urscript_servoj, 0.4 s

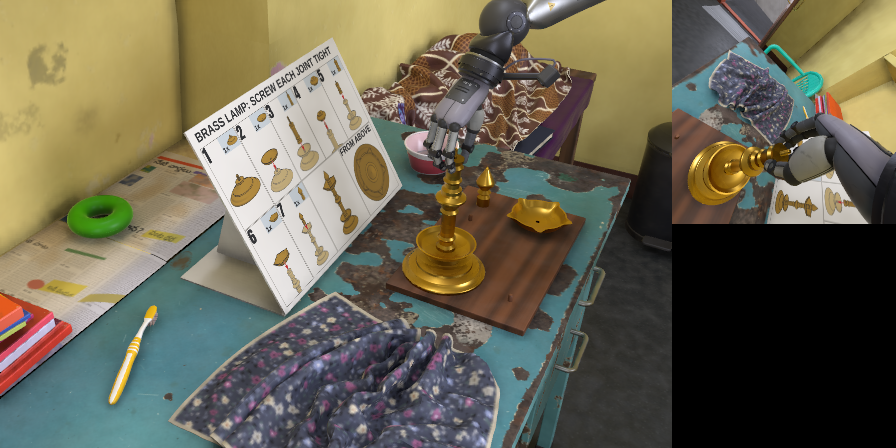R joints 137 77 29 100 117 40 147, 485 -304 208, 0 -1 -100, 78 63 -1, 21, tips 13 22 104, 18 55 105, 4 56 106, -11 50 102. Torso joints 812. Base. Camera 750 629 734, -8 -83 -55, -100 9 1
servoj([2.3902, 1.3361, 0.4984, 1.7478, 2.0390, 0.7058, 2.5662])
rq_move(189)
set_thumb([0.013, 0.022, 0.104])
set_index([0.018, 0.055, 0.105])
set_middle([0.004, 0.056, 0.106])
set_ring([-0.011, 0.050, 0.102])
set_torso([0.812])
set_base([0.000, 0.000, 0.0000])

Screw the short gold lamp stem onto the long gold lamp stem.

servoj([2.4164, 1.3440, 0.4745, 1.7705, 1.9846, 0.6818, 2.6504])
rq_move(236)
set_thumb([0.013, 0.035, 0.101])
set_index([0.017, 0.048, 0.103])
set_middle([0.004, 0.051, 0.104])
set_base([0.000, 0.000, -0.0006])
